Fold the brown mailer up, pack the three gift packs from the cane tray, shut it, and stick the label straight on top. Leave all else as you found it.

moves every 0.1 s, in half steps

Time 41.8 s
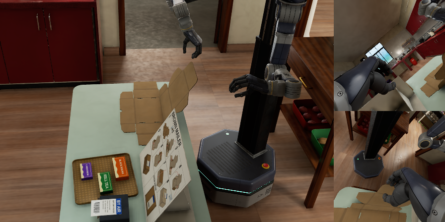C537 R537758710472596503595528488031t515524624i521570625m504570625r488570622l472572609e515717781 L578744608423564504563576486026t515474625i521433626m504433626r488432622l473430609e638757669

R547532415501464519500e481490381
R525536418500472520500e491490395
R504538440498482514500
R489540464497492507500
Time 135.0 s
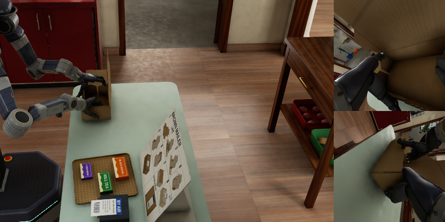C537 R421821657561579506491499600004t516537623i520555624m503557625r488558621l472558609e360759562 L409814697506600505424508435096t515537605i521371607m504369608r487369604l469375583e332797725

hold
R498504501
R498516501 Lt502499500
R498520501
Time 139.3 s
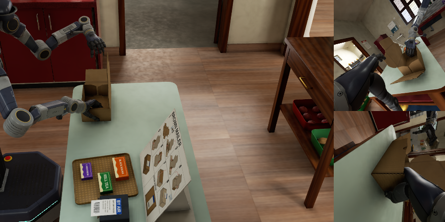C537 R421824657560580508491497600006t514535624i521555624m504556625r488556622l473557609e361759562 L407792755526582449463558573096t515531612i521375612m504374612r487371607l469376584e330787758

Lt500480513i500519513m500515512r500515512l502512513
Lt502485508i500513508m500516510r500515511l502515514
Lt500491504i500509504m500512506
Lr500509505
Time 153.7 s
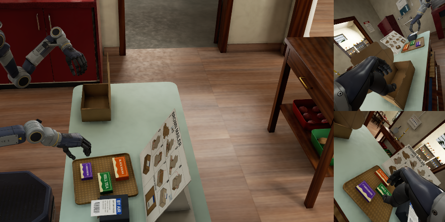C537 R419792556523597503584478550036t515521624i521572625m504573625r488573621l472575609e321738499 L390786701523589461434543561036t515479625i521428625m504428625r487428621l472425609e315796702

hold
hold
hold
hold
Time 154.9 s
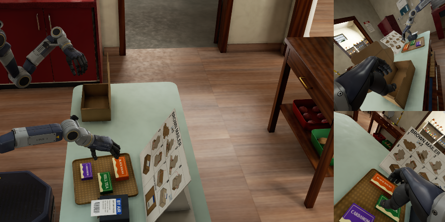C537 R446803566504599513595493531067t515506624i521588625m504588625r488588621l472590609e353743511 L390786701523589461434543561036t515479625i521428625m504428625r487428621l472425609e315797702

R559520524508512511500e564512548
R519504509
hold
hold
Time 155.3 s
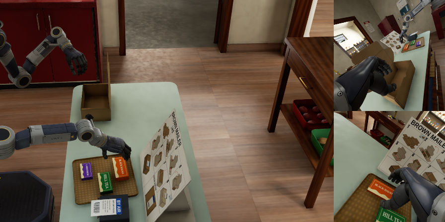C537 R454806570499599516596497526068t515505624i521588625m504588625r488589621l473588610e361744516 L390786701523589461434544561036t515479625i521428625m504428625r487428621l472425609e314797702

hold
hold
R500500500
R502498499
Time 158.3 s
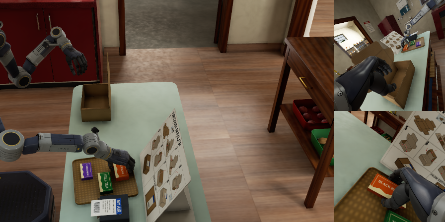C537 R458824571499599516597497525055t515511624i521580625m504582625r488582621l474582611e365754524 L390786701523589461434544561036t515479625i521428625m504428625r487428621l472425609e315797702

Rt500499500i500500501m500495500r500495500l499505498
Rm500495500r500495500l499508498
Rt500502500i500499500m500499500r500495500
Rt501508500i500496499r500499500
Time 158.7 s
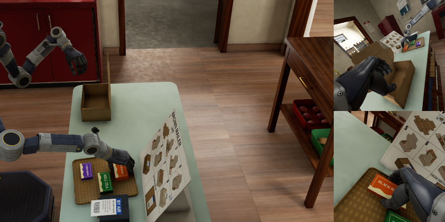C537 R458824571499599516597496525055t515509624i521580626m504578626r488577622l473589609e365754524 L390786701523589461434544561036t515479625i521428625m504428625r487428621l472425609e315797702

Rt501514499i500494499m500498499r500499500
Rt501517499i500493499m500496499
Rt501515498
Rt500516498i500492499m500495499r500498500
hold
hold
Rr500497499
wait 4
R497484500
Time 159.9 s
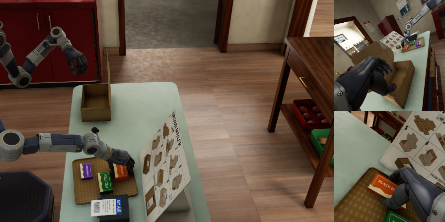C537 R458824571499599516597497526051t515512624i521578625m504578625r487578621l473590609e365754524 L390786701523589461434544561036t515479625i521428625m504428625r487428621l472425609e315797702

R494458499
R487440507500502500500
R477438519e498458480
R459446539500504500500
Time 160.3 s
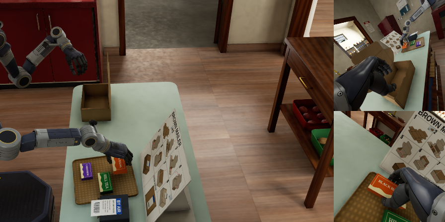C537 R456814573499599516597497525051t515512624i521578625m504578625r487578621l473590609e364748520 L390786701523589461434544561036t515479625i521428625m504428625r487428621l472425609e315797702

R442454564500506500500
R429462583500508500500
R422464590500510500500
R422466593500510500500
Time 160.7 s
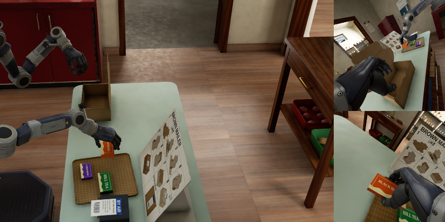C537 R441805589501599516598496519051t515512624i521578625m504578625r487578621l473590609e363743517 L390786701523589461434544561036t515479625i521428625m504428625r487428621l472425609e315797702

R423466595501510502500t499515498e524504523
R427470597501508502500e536504536
R435474601500506500500e547508552
R446482610500504500500e560508573
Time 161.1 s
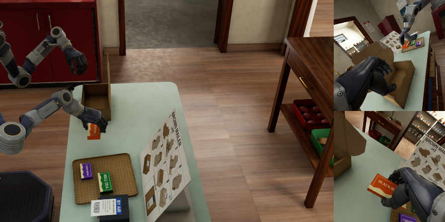C537 R425799611502599516599496512051t515512624i521578625m504578625r487578621l473590609e370745525 L390786701523589461434544561036t515479625i521428625m504428625r487428621l472425609e314797702

R458490616501502502500e564506589
R466496620e561508602
R471498621e553508612
R474498622e543506619
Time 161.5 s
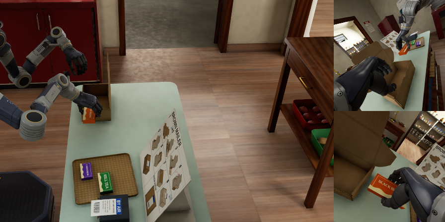C537 R417798637502599516599497511051t515512624i521578625m504578625r487578621l473590609e382747547 L390786701523589461434544561036t515479625i521428625m504428625r487428621l472425609e315797702

R477498622500500500500e533502622
R481502622e521500625
R491504622e510496623
R496506621e497500623
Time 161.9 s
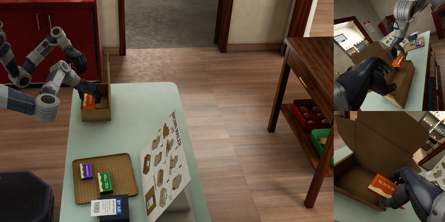C537 R413799665501599515599497511051t515512624i521578625m504578625r487578621l473590609e387747575 L390786702523589461434544561036t515479625i521428625m504428625r487428621l472425609e315797702

R499508622e485498624
R499508594e483496596
R500500542
hold
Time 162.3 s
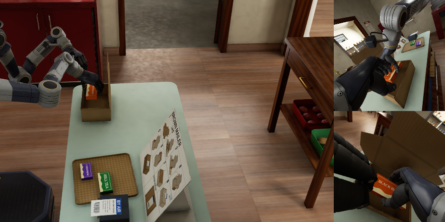C537 R413801685501599515599497511051t515512624i521578625m504578625r487578621l473590609e384746595 L390787702523589461434544561036t515479625i521428625m504428625r487428621l472425609e314797702

hold
hold
hold
hold
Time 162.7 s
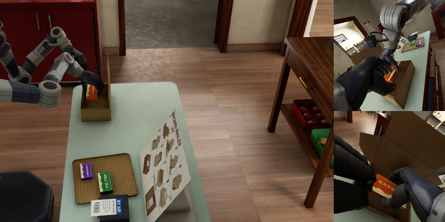C537 R413800685501599516599497511051t515512624i521578625m504578625r487578621l473590609e384746594 L390786701523589461434544561036t515479625i521428625m504428625r487428621l472425609e315797702

hold
R499498496
hold
hold
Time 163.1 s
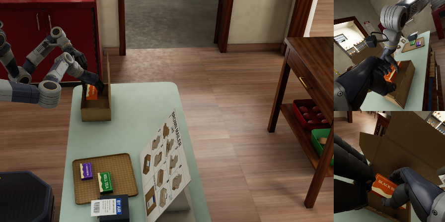C537 R413800685502599516599497511051t515512624i521578625m504578625r487578621l473590609e384746594 L390786702523589461434544561036t515479625i521428625m504428625r487428621l472425609e315797702

hold
L494498533
R500502497 L490498569
R507524500 L489498581
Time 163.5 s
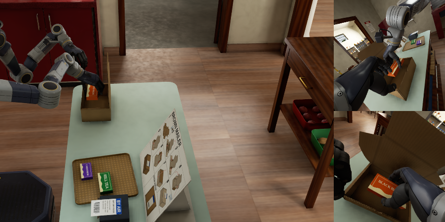C537 R414802685502599516599497511051t515512624i521578625m504578625r487578621l473590609e384746594 L389786712523589461434544561036t515479625i521428625m504428625r487428621l472425609e316795706

R513548501 L490498579e503474549
R512560499 L490498579e490470559
R508562497 L490498571e486468559
R506560498 L493498542e491480536
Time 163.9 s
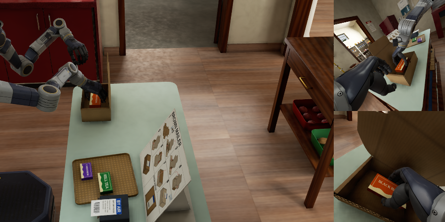C537 R416815685501599516599497511051t514512624i521578625m504578625r487578621l473590609e382752595 L387786728523589461434544561036t515479625i521428625m504428625r487428621l472425609e314789718

R503556498 L497498512
R500544497
R499528498
R499512498
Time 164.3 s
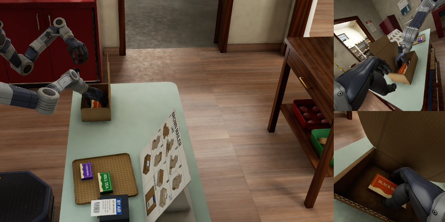C537 R417825685501599516599497511051t514512624i521578625m504578625r487578621l473590609e379757597 L387786729523589461434544561036t515479625i521428625m504428625r487428621l472425609e314788719

hold
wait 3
L499498496
hold
hold
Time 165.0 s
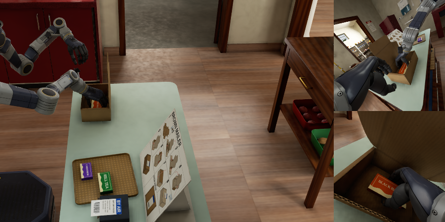C537 R417825685502599516599497511053t514510624i521579625m504579625r487578621l473590609e379757597 L387786729523589461434544561036t515479625i521428625m504428625r487428621l472425609e314788719

hold
Rt499508500i500496500m500498500r500499500
Rt499500500i500499500m500499500r500499500
Rt500499500i500502500m500502500r500502500l500501499
Rt500498500i500503500m500503500r500503500l500503499
Rt500497500i500504500m500504500r500504500l500504498
Rt500493500i500508500m500509500r500510500l500507497
Ri500509500m500509500r500510500l499506497
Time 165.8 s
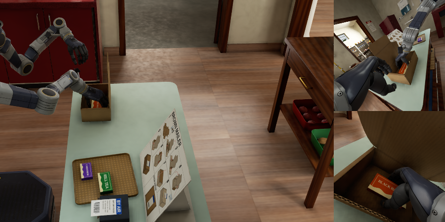C537 R417825685502599516599497511066t514505624i521586625m504586625r487586621l473593608e379757597 L387786729523589461434544561036t515479625i521428625m504428625r487428621l472425609e314788719

Ri500506500l499504498
Rl499501500
Rl499499500
Rl500499500
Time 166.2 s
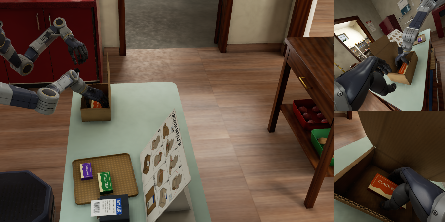C537 R417825685502599516599497511072t514503624i521590625m504590625r487591621l472593608e379757597 L387786729523589461434544561036t515479625i521428625m504428625r487428621l472425609e314788719

hold
Rl500498501
Rl500498501
R496478498l500499501
R495440496l500501500e515470494
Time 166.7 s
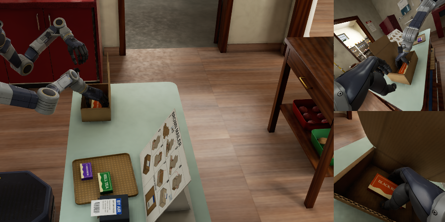C537 R417823685502599516599497511072t514503624i521590625m504590625r487591621l473591609e380756596 L387786729523589461434544561036t515479625i521428625m504428625r487428621l472425609e314788719

R491416487e522462482
R486412473e523464466
R483422448l500501500e523472446
R483436421e520480422
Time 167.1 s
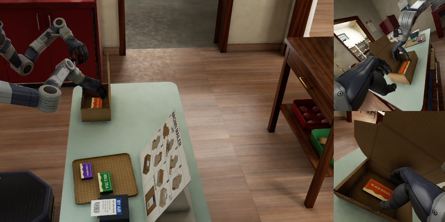C537 R414805679502599516599496511072t515503624i521590625m504590625r487591621l472592608e385749588 L387786729523589461434544561036t515479625i521428625m504428625r487428621l472425609e314788719

R488456398e513490402
R498476384e504496389
R505488376e494500381
R506492375e481500378
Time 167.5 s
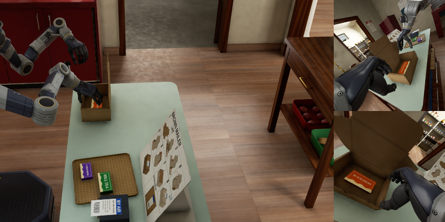C537 R414798654502599516599496511072t515503624i521590625m504590625r487591621l473591609e386747564 L387786729523589461434544561036t515479625i521428625m504428625r487428621l472425609e314788719

R508494374e470498379
R509494375e459492381
R512498376e448492387
R517502377500498500500e436492391
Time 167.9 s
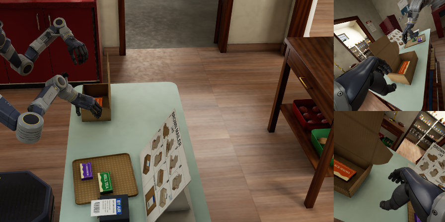C537 R417797627502599516599496511072t515503624i521590625m504590625r487591621l473591609e378746537 L387786729523589461434544561036t515479625i521428625m504428625r487428621l472425609e314788719

R526506378500496500500e430490402 L499498498
R530510380498496501500e429486415
R533512381498494501500e429484428
R535512381500494500500e431480439
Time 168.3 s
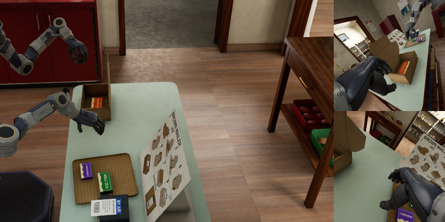C537 R424799600501599516599497515072t515503624i521590625m504590625r487591621l473591609e362743517 L387786729523589461434544561036t515479625i521428625m504428625r487428621l472425609e314788719

R535514381500494500500e439474450
R533514381500494500500e448472461
R533512381500496500500
R535512381499496498500
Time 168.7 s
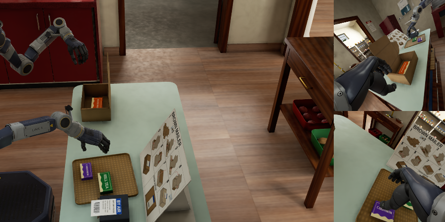C537 R432803573500599516598497519072t515503624i521590625m504590625r487591621l473591609e349738507 L387786728523589461434544561036t515479625i521428625m504428625r487428621l472425609e314788719

R534514382499494498500
R534514382500494500500
R525510411500496500500e489518498
R511504460e494506499
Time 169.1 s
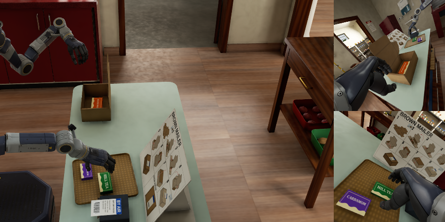C537 R440806549499599516597497522072t514503624i521590625m504590625r487591621l473591609e344741505 L387786728523589461434544561036t515479625i521428625m504428625r487428621l472425609e314788719

R501498494499498498500e501504502
Re504502502
hold
R504516499
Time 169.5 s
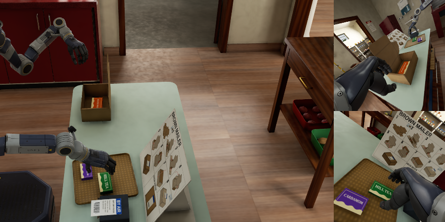C537 R440806549500599516597496523072t514503624i521590625m504590625r487591621l473591609e343741505 L387786728523589461434544561036t515479625i521428625m504428625r487428621l472425609e314788719

R518546497
R525564497e528536522
R519560499500502500500
R509550499
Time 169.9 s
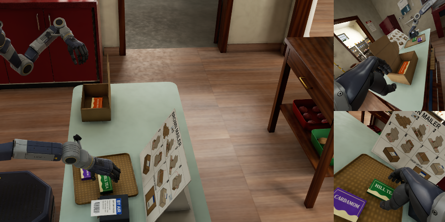C537 R445818548499599516597497523072t514503624i521590625m504590625r487591621l473591609e348748509 L387786728523589461434544561036t515479625i521428625m504428625r487428621l472425609e314788719

R500542500
R497528500
R498512501
R498502501
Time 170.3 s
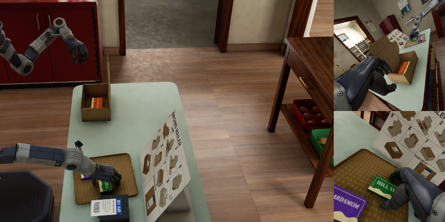C537 R445824548500599516597497522072t514503624i521590625m504590625r487591621l473591609e348753511 L387786728523589461434544561036t515479625i521428625m504428625r487428621l472425609e314788719

hold
hold
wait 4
Rt501505500i500495500m500495500r500495500l500495501
Rl500495501
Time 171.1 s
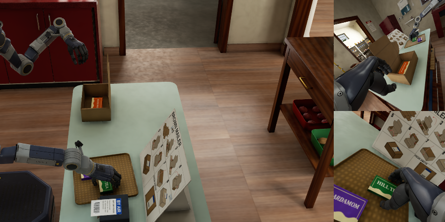C537 R445824548500599516597497522067t515505624i521587625m504588625r487588621l473587610e348753511 L387786728523589461434544561036t515479625i521428625m504428625r487428621l472425609e314788719

R498498501t500505500i500495500m500495500r500495500l500497500
Rt500505500i500495500m500495500r500495500l499501499
Rt500505500i500495500m500495500r500495500l499503498
Rt500505500i500495500m500495500r500495500l499505498
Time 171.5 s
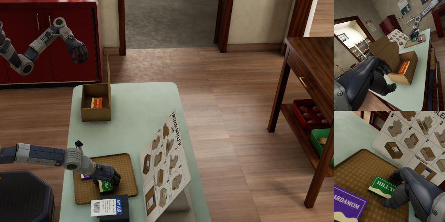C537 R445824548500599516597497522055t515511624i521581625m504581625r487582621l474582611e348752511 L387786728523589461434544561036t515479625i521428625m504428625r487428621l472425609e314788719

Rt500505500i500495500m500495500r500495500l499508498
Rt500504500i500495500m500495500r500495500
Rt500499500i500495500m500495500r500495500
Rt500503500i500499500m500499500r500495500
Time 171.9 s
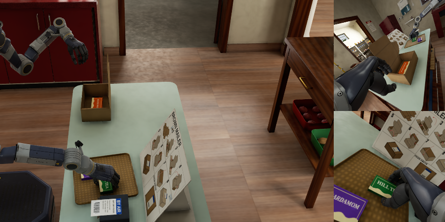C537 R445824548500599516597497522050t515511624i521576626m504576626r487576621l472590609e348752511 L387786728523589461434544561036t515479625i521428625m504428625r487428621l472425609e314788719

R497498500t500510499i500498499
Rt501517498i500496499m500499499r500499500
Ri500494499m500497499
Rt500516498i500492499m500495499
Rt499515498
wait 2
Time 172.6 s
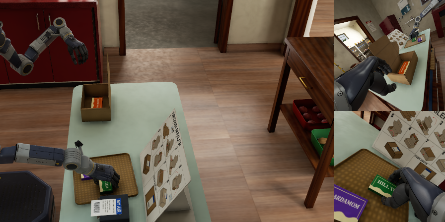C537 R445824548500599516597497522047t516515624i521577625m504577625r487577622l472590609e348752511 L387786728523589461434544561036t515479625i521428625m504428625r487428621l472425609e314788719

hold
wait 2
R497484500
R494458499
R490442507e497460485
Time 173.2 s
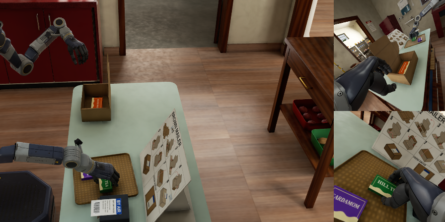C537 R444820548500599516597497522047t516515624i521577625m504577625r487577622l472590609e348750510 L387786728523589461434544561036t515479625i521428625m504428625r487428621l472425609e314788719

R486442522e500454486
R479452550500502500500
R471462580500504500500
R466468603500506500500
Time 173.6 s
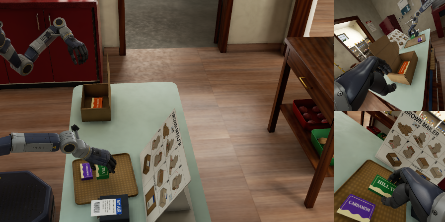C537 R440810559500599516598496521047t515515624i521577625m504577625r487577622l472590609e348741507 L387786728523589461434544561036t515479625i521428625m504428625r487428621l472425609e314788719

R463470613501506502500
R462472616501506502500e537498520
R462472616500506500500e545506529
R461474617500508500500e551516537
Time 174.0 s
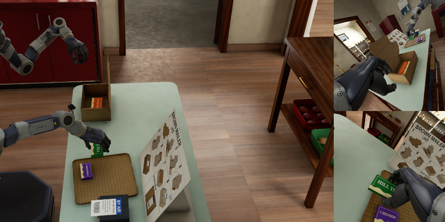C537 R432803584501599515599497517047t515515624i521577625m504577625r487577622l472590609e356739511 L387786728523589461434544561036t515479625i521428625m504428625r487428621l472425609e314788719

R461474617500508500500e561514547
R463476617502506499500e566512558
R466480618e568514571
R467486619501502502500e571514585
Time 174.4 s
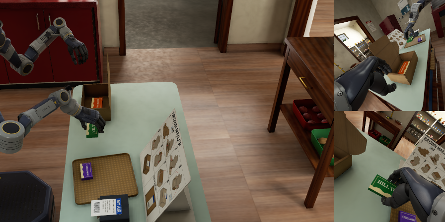C537 R424798611502599516599496512047t515515624i521577625m504577625r487577622l472590609e370743524 L387786729523589461434544561036t515479625i521428625m504428625r487428621l472425609e314788719

R467494619t498515498m501495499e568512599
R470496620e560510605
R473496620e552508610
R475498619e542506617
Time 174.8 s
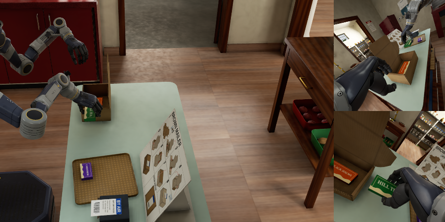C537 R417797638501599516599497511047t514515624i521577625m504577625r487577622l472590609e383745548 L387786729523589461434544561036t515479625i521428625m504428625r487428621l472425609e314788719

R476500621e532504620
R483502620e520504624
R490506620e509502622
R496508621e498496624
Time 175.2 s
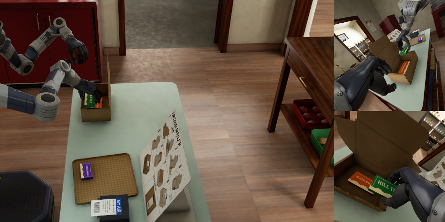C537 R413798665501599515599497511047t514515624i521577625m504577625r487577622l472590609e387745575 L387786729523589461434544561036t515479625i521428625m504428625r487428621l472425609e314788719

R499510622t501515498m500495499r501497499e487496625
R499506592
R499500540
R501498504
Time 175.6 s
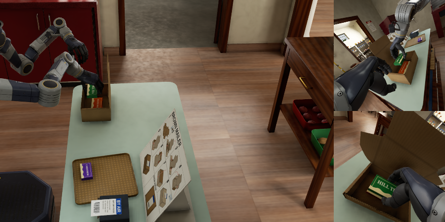C537 R413800685501599515599497511047t515515624i521577625m504577625r488577621l472590609e385745594 L387786729523589461434544561036t515479625i521428625m504428625r487428621l472425609e314788719

hold
hold
hold
hold
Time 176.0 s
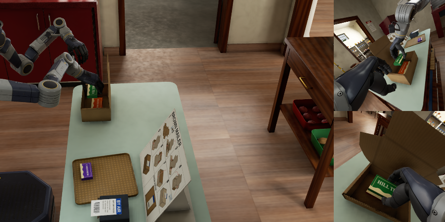C537 R413800684501599516599497511047t515515624i521577625m504577625r488577621l472590609e385745594 L387786729523589461434544561036t515479625i521428625m504428625r487428621l472425609e314788719

R500498497
R500498497
hold
hold
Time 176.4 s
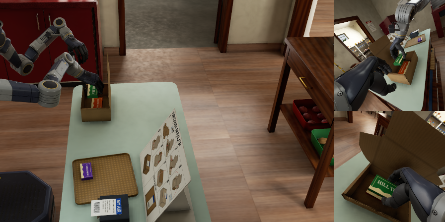C537 R413800684501599516599497511047t515515624i521577625m504577625r488577621l472590609e385745594 L387786729523589461434544561036t515479625i521428625m504428625r487428621l472425609e314788719

R509530499
R518560497
R516568498
R512562499e489522513
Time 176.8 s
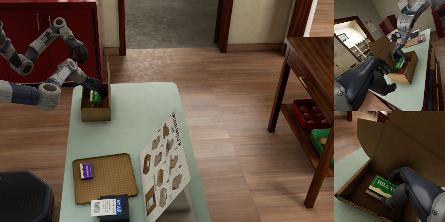C537 R416811685501599516599497511047t515515624i521577625m504577625r488577621l472590609e383750595 L387786729523589461434544561036t515479625i521428625m504428625r487428621l472425609e314788719

R503548498
R500530497
R499516498
hold
